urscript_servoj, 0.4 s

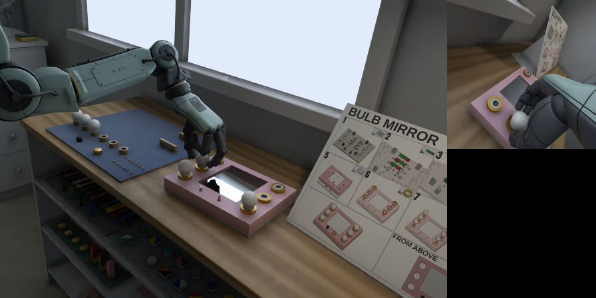R joints 3 12 89 -35 -89 70, 592 -135 74, 0 0 -100, 25 -97 0, 41, tips 19 26 148, 31 86 150, 8 86 149, -14 48 76. Torso joints 693. Base. Camera -21 -716 498, 69 58 -43, 67 -74 9
servoj([0.0456, 0.2075, 1.5511, -0.6113, -1.5472, 1.2258])
rq_move(164)
set_thumb([0.019, 0.026, 0.148])
set_index([0.031, 0.086, 0.150])
set_middle([0.008, 0.086, 0.149])
set_ring([-0.014, 0.048, 0.076])
set_torso([0.693])
set_base([0.000, 0.000, 0.0000])

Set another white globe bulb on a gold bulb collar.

servoj([0.1113, 0.1156, 1.6939, -0.4674, -1.3579, 0.8176])
set_middle([0.008, 0.086, 0.150])
set_ring([-0.014, 0.049, 0.079])
set_base([0.000, 0.000, 0.0001])
